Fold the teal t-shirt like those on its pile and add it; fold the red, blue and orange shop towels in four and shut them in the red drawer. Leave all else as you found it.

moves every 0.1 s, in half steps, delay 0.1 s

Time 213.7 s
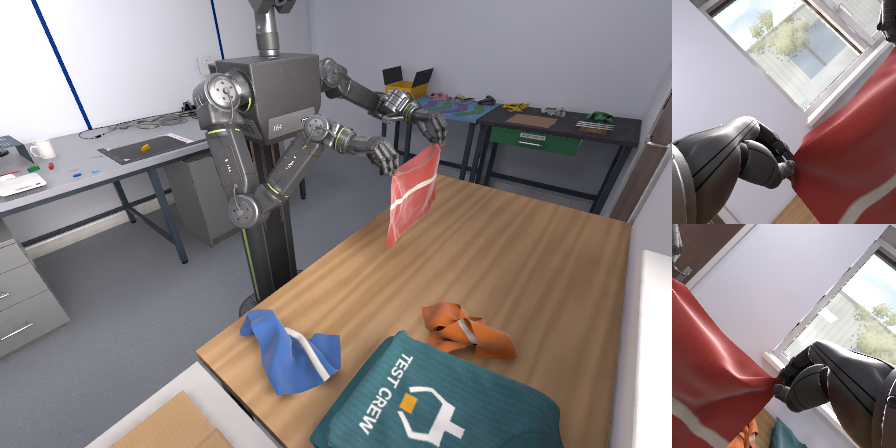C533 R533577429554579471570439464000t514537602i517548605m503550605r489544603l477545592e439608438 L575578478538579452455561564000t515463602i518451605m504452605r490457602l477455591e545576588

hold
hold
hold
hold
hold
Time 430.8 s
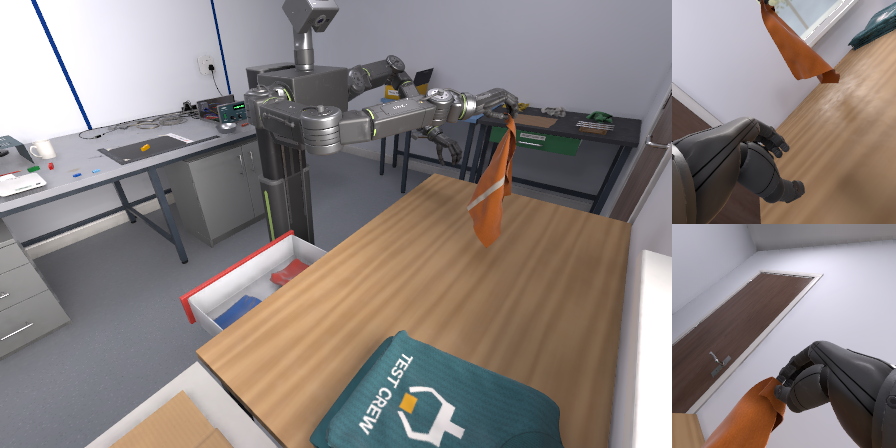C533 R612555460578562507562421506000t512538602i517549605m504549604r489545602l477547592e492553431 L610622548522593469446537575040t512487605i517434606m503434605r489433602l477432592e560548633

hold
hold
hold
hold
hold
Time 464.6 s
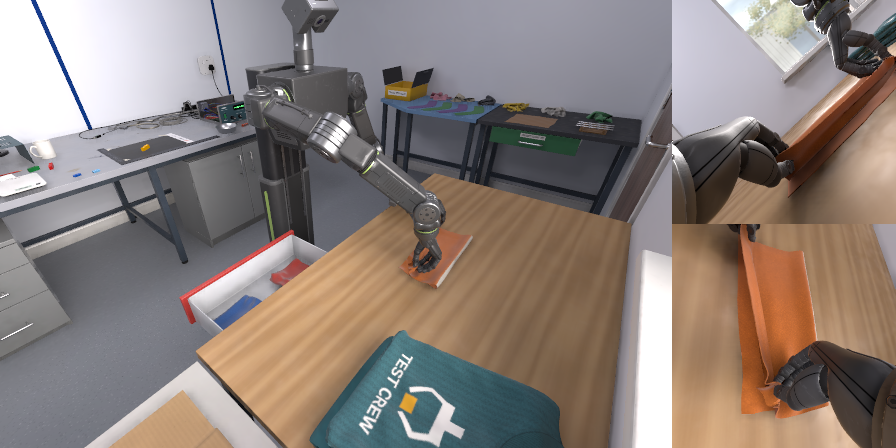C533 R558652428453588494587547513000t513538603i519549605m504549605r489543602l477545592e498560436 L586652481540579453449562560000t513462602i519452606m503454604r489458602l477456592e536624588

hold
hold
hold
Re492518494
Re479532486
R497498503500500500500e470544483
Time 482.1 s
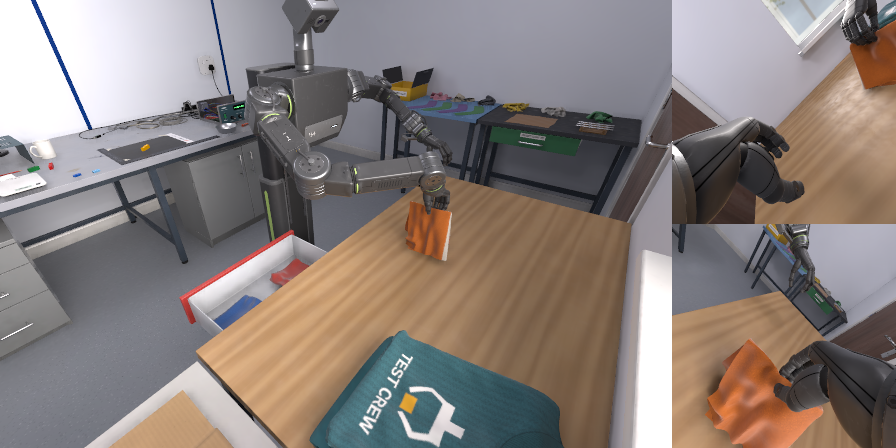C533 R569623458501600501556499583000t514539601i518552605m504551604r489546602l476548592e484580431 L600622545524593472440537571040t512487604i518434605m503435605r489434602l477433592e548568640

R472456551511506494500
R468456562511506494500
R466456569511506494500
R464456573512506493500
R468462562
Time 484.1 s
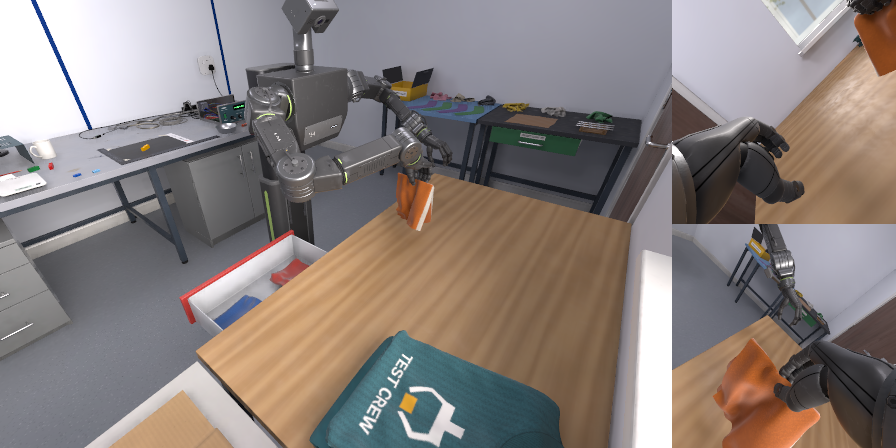C533 R561610477509599511560486578000t514539601i518552605m504551604r489546602l476548592e476580427 L600622545524593472440537571040t512487604i518434605m503435605r489434602l477433592e548568640

hold
hold
hold
hold
B499498500
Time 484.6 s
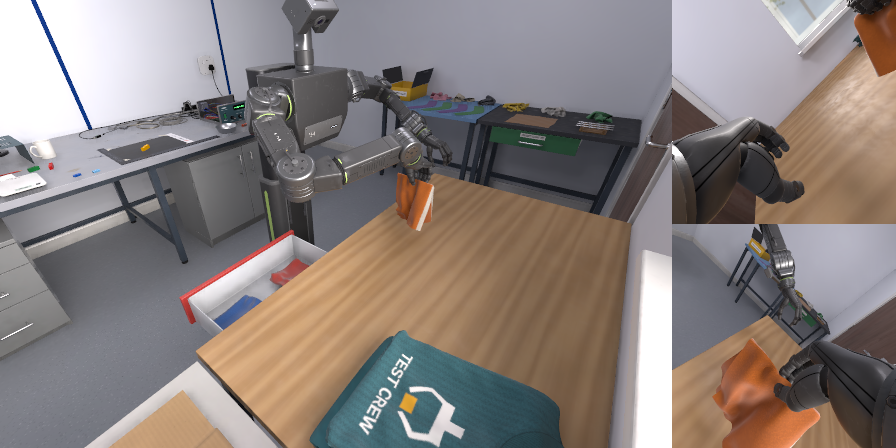C533 R561610477509599511560486578000t514539601i518552605m504551604r489546602l476548592e476580427 L600622545524593472440537571040t512487604i518434605m503435605r489434602l477433592e548568640

B495493500
B490484500
B484475500
B479466499
B474459499
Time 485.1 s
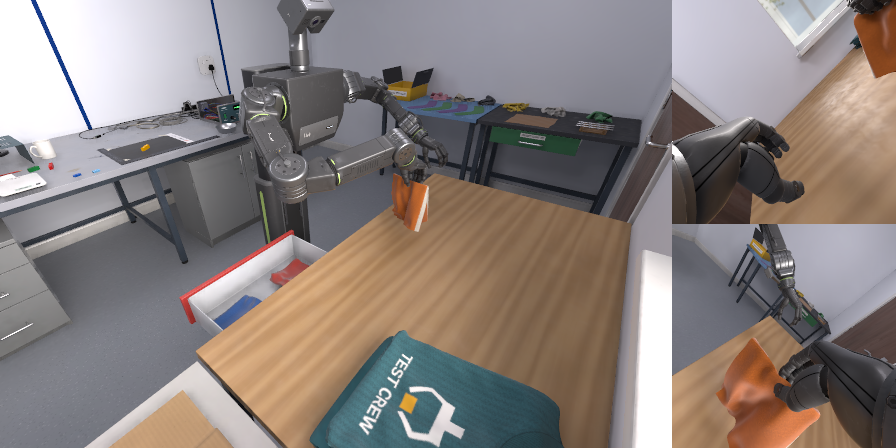C533 R554610475508599511560486579000t514539601i518552605m504551604r489546602l476548592e468580424 L594623543524593472440537571040t512487604i518434605m503435605r489434602l477433592e541568637

B470453499
B467449500
B465445500
B464443499
B464443499
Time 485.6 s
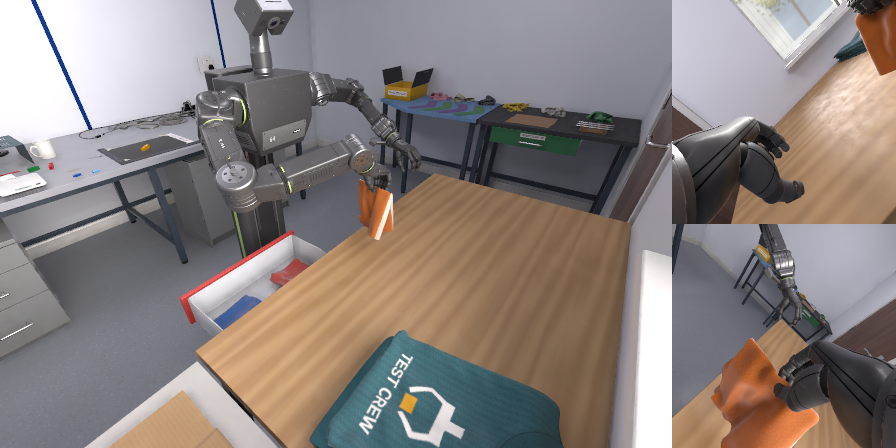C533 R525610465509599511561486578000t514539601i518552605m504551604r489546602l476548592e440580415 L564622533524593471440537571040t512487604i518434605m503435605r489434602l477433592e512568628

B465445499
B466447499
B469451499
B472457500
B477464500
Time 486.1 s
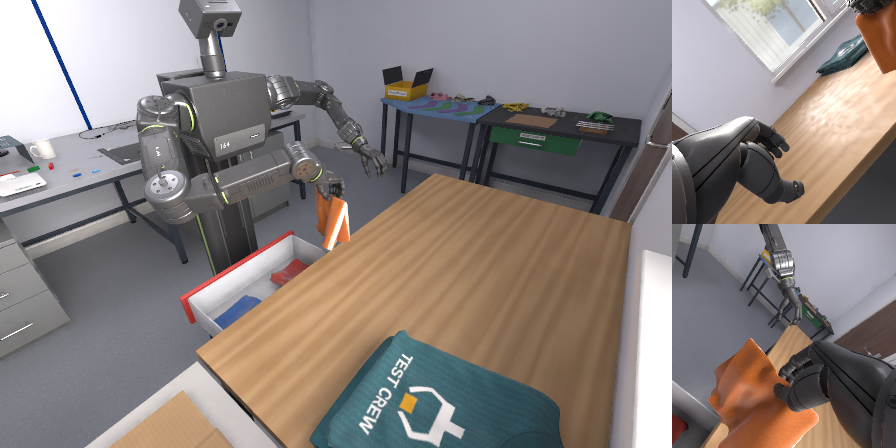C533 R491610453509599511561486578000t514539601i518552605m504551604r489546602l476548592e407580404 L531622521524593471441538571040t512487604i518434605m503435605r489434602l477433592e480568616

B482471500
B487479499
B492488499
hold
hold
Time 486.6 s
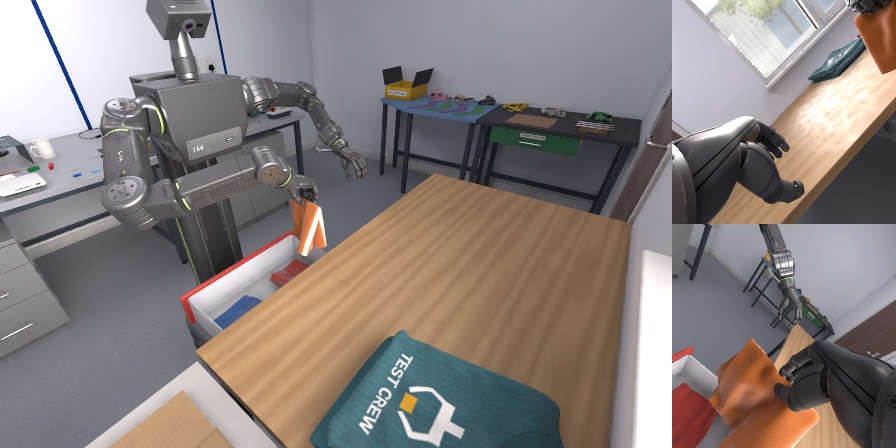C533 R475610447509599511561486578000t514539601i518552605m504551604r489546602l476548592e391580399 L515622515524593472441537571040t512487604i518434605m503435605r489434602l477433592e464568611

hold
hold
R494498499500500500500
hold
hold
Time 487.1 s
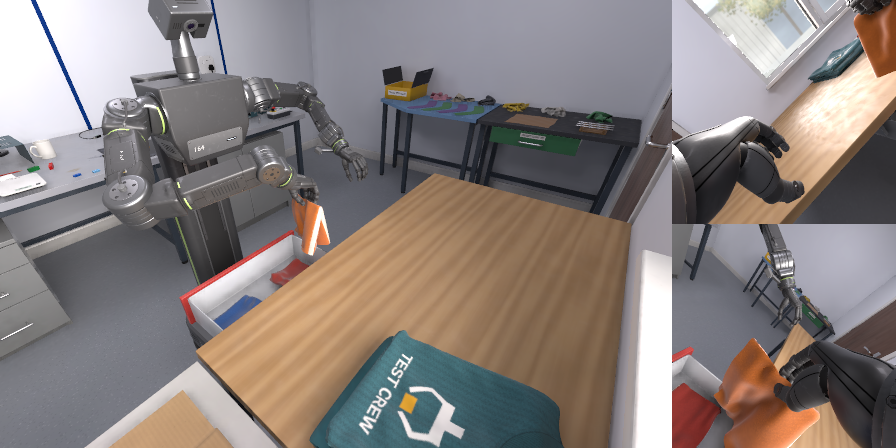C533 R476610448509599511561486578000t514539601i518552605m504551604r489546602l476548592e391580399 L516622516524593471441537571040t512487604i518434605m503435605r489434602l477433592e464568611

hold
hold
hold
hold
hold
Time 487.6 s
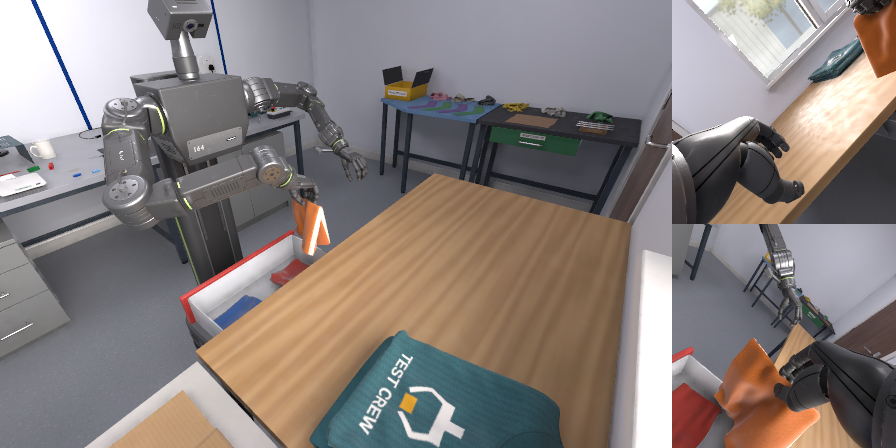C533 R476610448508599511561486578000t514539601i518552605m504551604r489546602l476548592e391580399 L516622516524593471441537571040t512487604i518434605m503435605r489434602l477433592e464568611

hold
hold
hold
hold
hold
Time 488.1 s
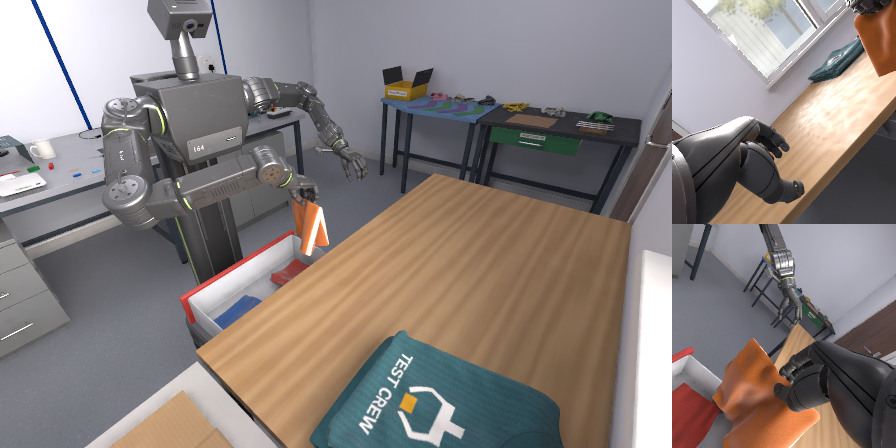C533 R476610448508599511561486578000t514539601i518552605m504551604r489546602l476548592e391580399 L516622516524593471441537571040t512487604i518434605m503435605r489434602l477433592e464568611

R497500528505500496500
R497502557508502494500
R497504578511502491500
R497506581511502491500
R501510577512502490500
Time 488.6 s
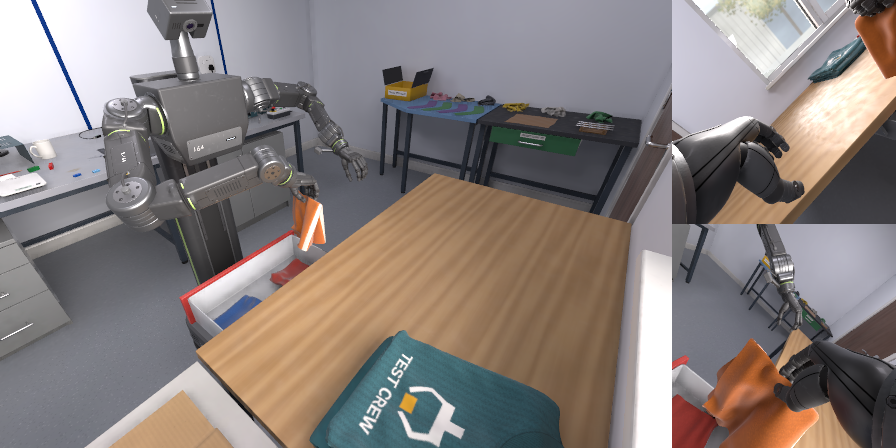C533 R476610457512598515561481577000t514539601i518552605m504551604r489546602l476548592e392583401 L516622516524593471441537571040t512487604i518434605m503435605r489434602l477433592e464568611

R503512573512502490500
R508512566512502490500
R513514562512502490500
R519516557511502491500
R522520555509502492500
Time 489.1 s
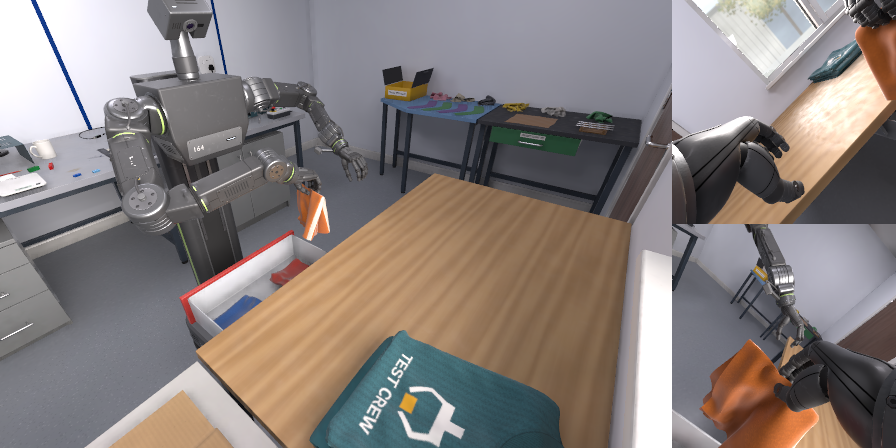C533 R478613472519596523561470574000t514539601i518552605m504551604r489546602l476548592e395590406 L516622516524593471441537571040t512487604i518434605m503435605r489434602l477433592e464568611

R525524552506500492500
R526528551506500492500
R525530546506500492500
R523534543508500494500
R519536536508500494500
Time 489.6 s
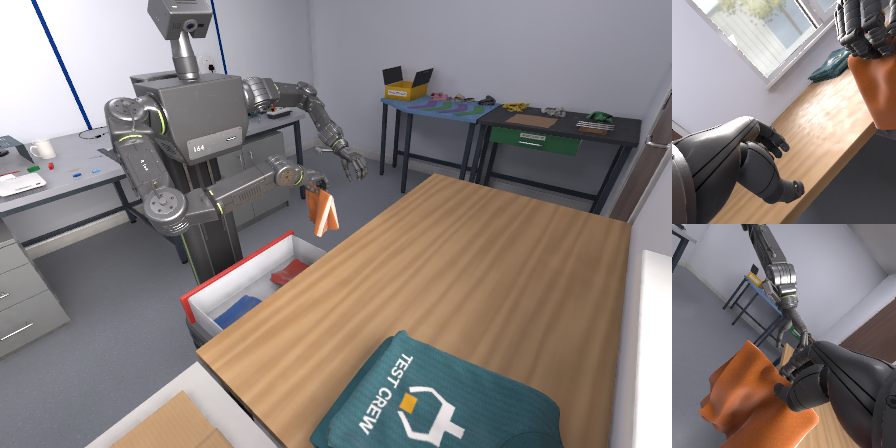C533 R484618482523593528559464572000t514539601i518552605m504551604r489546602l476548592e400594412 L516622516524593471441537571040t512487604i518434605m503435605r489434602l477433592e464568611

R516538528506502495500
R512542521506502495500
R509546514505502493500e501520520
R506550511
R504554507503500495500
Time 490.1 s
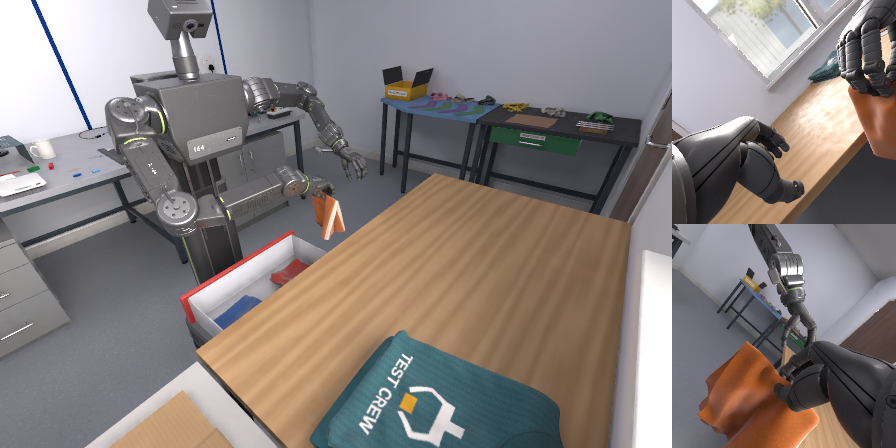C533 R488627489526591532558459570000t514539601i518552605m504551604r489546602l476548592e401600419 L516622516524593471441537571040t512487604i518434605m503435605r489434602l477433592e464568611

R502554506505500496500
R500552503505500496500
R496550498506500495500
R491546492508500494500
R486542486508500494500
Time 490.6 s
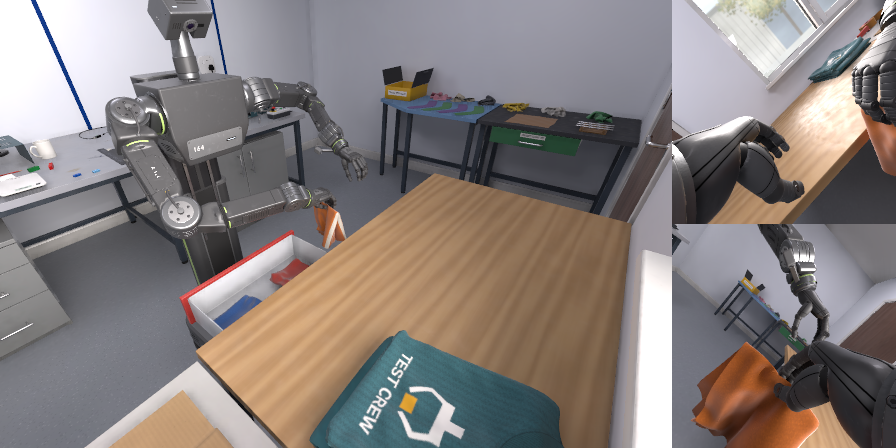C533 R489639490529589535557455569000t514539601i518552605m504551604r489546602l476548592e399605423 L516622516524593471441537571040t512487604i518434605m503435605r489434602l477433592e464568611

R481540480508500494500
R477538475506500492500
R474534472506502492500
R472530469508502494500
R470528467508500494500
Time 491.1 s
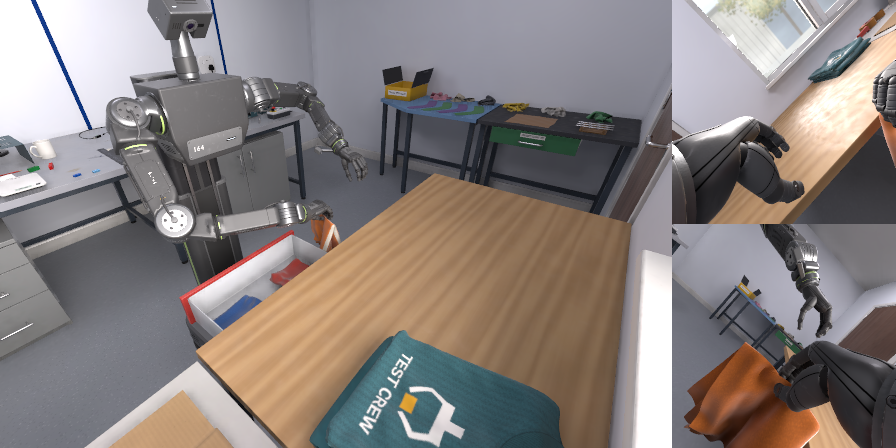C533 R486647486533585540554448566000t514539601i518552605m504551604r489546602l476548592e392611424 L516622516524593471441537571040t512487604i518434605m503435605r489434602l477433592e464568611

R468526464509500492500
R467524463509500492500
R464522460509500492500
R463520455509500492500
R462518454509500492500
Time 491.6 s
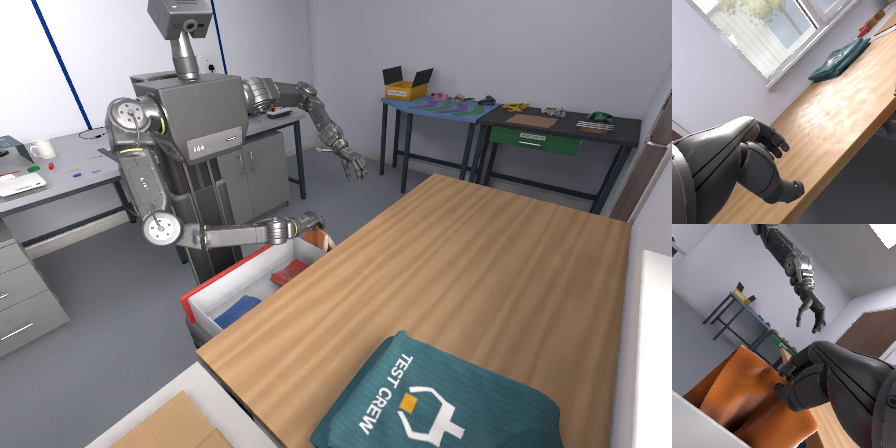C533 R479653478538581545552441562000t514539601i518552605m504551604r489546602l476548592e382616425 L516622516524593471441537571040t512487604i518434605m503435605r489434602l477433592e464568611

R460518455509500492500
R460518455509500492500
R460518455509500492500
R463518455508500494500
R463518458506500495500
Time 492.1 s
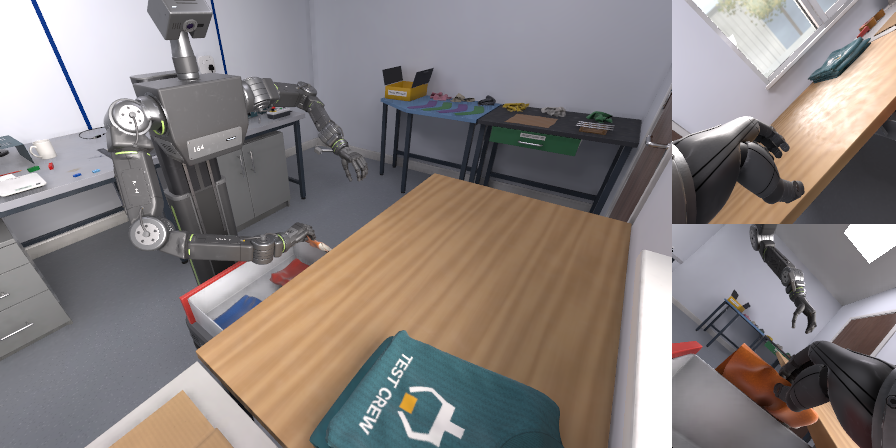C533 R471657469542575550548434558000t514539601i518552605m504551605r489546602l476548592e373619426 L516622516524593471441537571040t512487604i518434605m503435605r489434602l477433592e464568611

R464518460505500496500
R464516460505500496500
R463516458505500496500
R464516460505500496500
R476510471
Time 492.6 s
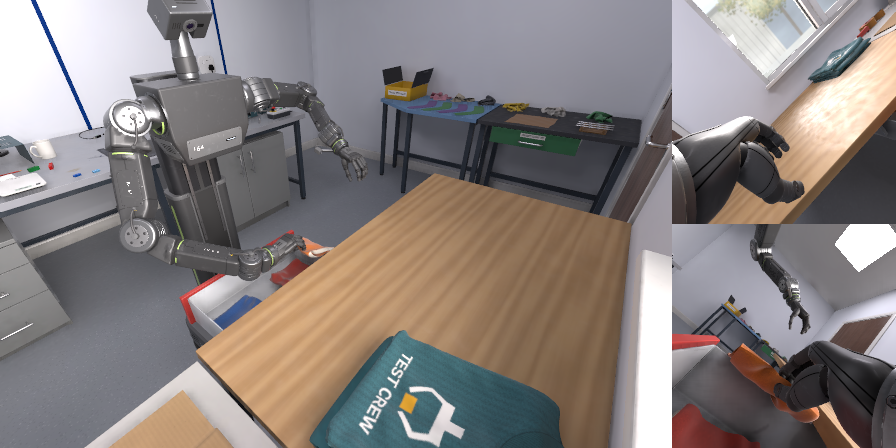C533 R464660460544572553546431555000t514539601i518552605m504551605r489546602l476548592e367620426 L516622516524593471441537571040t512487604i518434605m503435605r489434602l477433592e464568611

hold
hold
hold
hold
hold
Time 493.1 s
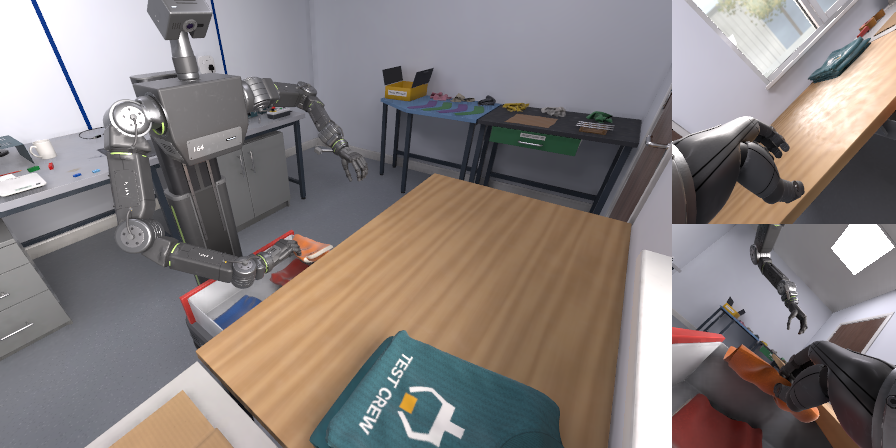C533 R461662457545571554545429554000t514539601i518552605m504551605r489546602l476548592e365620425 L516622516524593471441537571040t512487604i518434605m503435605r489434602l477433592e464568611

hold
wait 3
R496502498
R492512491498500501500
R489522480495500504500
R485528473494500505500
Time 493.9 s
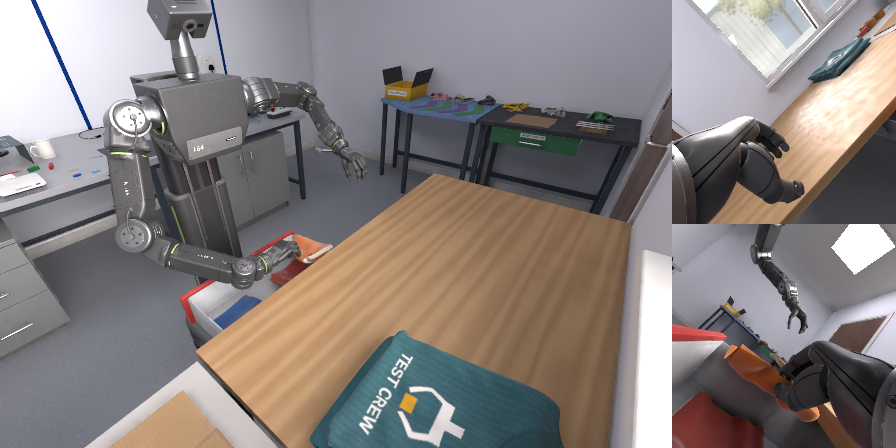C533 R461663455545572554546430555000t514539601i518552605m504551605r489546602l476548592e366620425 L516622516524593471441537571040t512487604i518434605m503435605r489434602l477433592e464568611

R484530472494500505500
R484530474494500505500
R485528476494500505500
R485524476494500505500
R485522479494500505500
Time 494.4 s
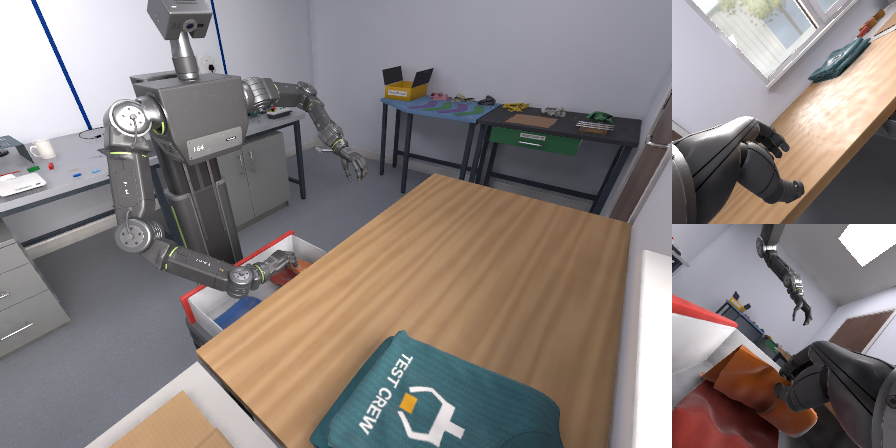C533 R458669450542575551548434558000t514539601i518552605m504551605r489546602l476548592e366619424 L516622516524593471441537571040t512487604i518434605m503435605r489434602l477433592e464568611

R486522480493500504500
R488520482493500504500
R488518482494500505500
R489516483494500505500
R487514485494500505500
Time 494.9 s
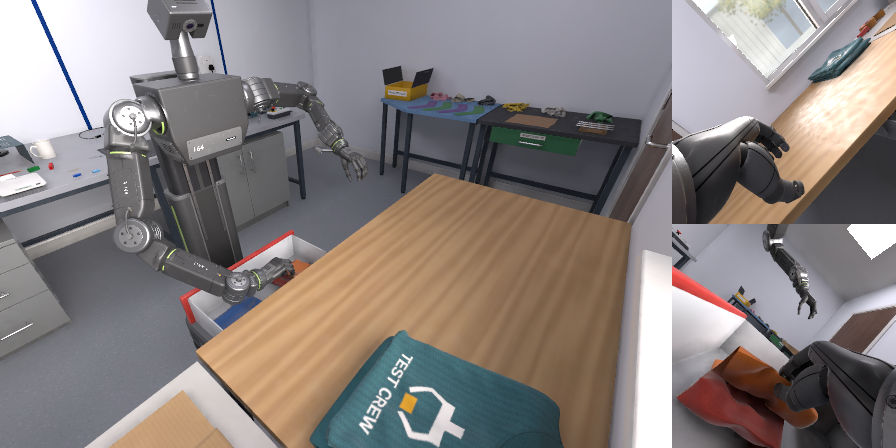C533 R455674446539579547550439561000t514539601i518552605m504551605r489546602l476548592e366618423 L516622516524593471441537571040t512487604i518434605m503435605r489434602l477433592e464568611

R487512487495500504500
R487510487495500504500
R488508489495500504500
hold
hold
